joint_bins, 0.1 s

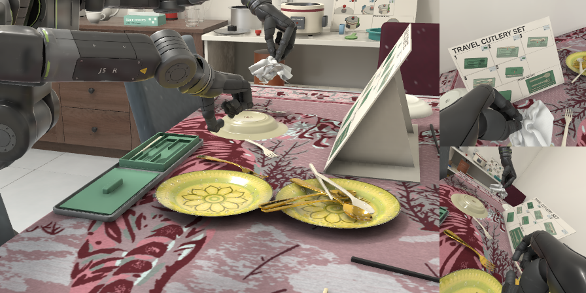R joints 74 80 -78 114 114 -31 -38, 461 -253 888, 21 27 -94, 58 74 34, 9, tips 18 30 106, 18 64 108, 7 44 74, -10 41 66, -22 39 60. L joints 87 47 -73 95 81 -58 40, 574 139 943, -11 -37 -92, -97 24 1, 0, tips 16 -41 125, 24 -51 126, 5 -45 125, -10 -43 56, -22 -42 51. Torso joints 226. Base. Camera 479 -1302 1197, -3 95 -32, 100 3 -1

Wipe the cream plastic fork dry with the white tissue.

128 128 128 128 128 128 128 22 128 128 128 128 128 128 128 128 128 128 128 128 128 128 128 130 120 122 135 107 117 156 0 128 128 128 128 128 128 128 128 128 128 128 128 128 128 128 128 128 128 128
